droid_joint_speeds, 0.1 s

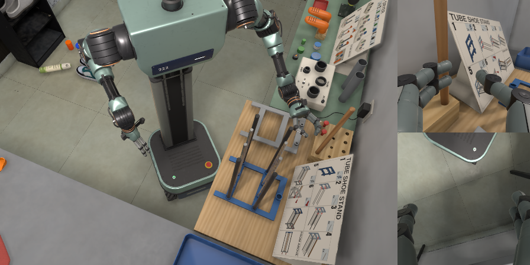R joints -53 11 130 7 -76 -23, 134 -261 58, 0 1 -100, 87 49 1, 126, tips 0 -75 146, 12 74 147, -12 74 147. L joints -34 39 84 29 40 100, 417 467 168, 100 -6 0, -6 -100 0, 33, tips 0 26 145, 12 -24 147, -12 -24 147. Torso joints 817. Base. Camera 832 -210 1334, -44 17 -88, 36 93 0

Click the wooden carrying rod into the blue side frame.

[0.00, 0.01, 0.00, 0.01, 0.01, 0.01, 0.00, 0.000, 0.000, 0.000, 0.000, 0.000, 0.000, 0.000, 0.000, 0.000, 0.29, 0.12, -0.39, -0.14, 0.02, 0.33, 0.74, 0.000, 0.000, 0.000, 0.000, 0.000, 0.000, 0.000, 0.000, 0.000, 0.000, 0.000, 0.000, 0.00]
